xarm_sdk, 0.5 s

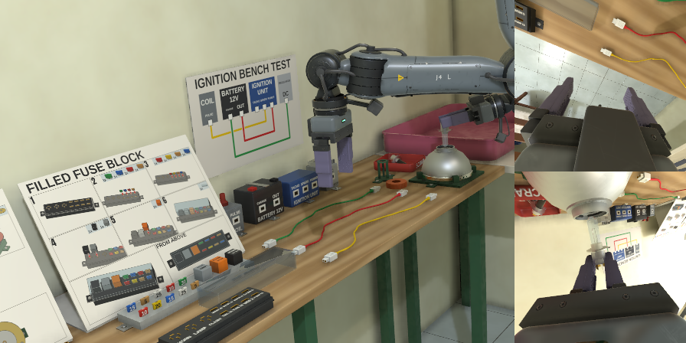R 281 -326 164, 91 36 -21, -37 93 0, 20. L 337 318 196, 0 0 -100, 0 -100 0, 94. Base. Camera -175 1475 547, 50 -83 -25, -87 -49 -11
right.set_servo_cartesian([281.4, -326.5, 164.1, -179.9, 77.8, -158.2])
right.set_gripper_position(184)
left.set_servo_cartesian([336.7, 318.1, 195.8, -180.0, 0.0, 0.0])
left.set_gripper_position(850)
base.move(0.0, 0.0, 0.0)

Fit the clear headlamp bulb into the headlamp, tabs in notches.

right.set_servo_cartesian([281.1, -326.1, 125.7, -180.0, 77.8, -158.7])
right.set_gripper_position(3)
base.move(0.0, 0.1, 0.0)
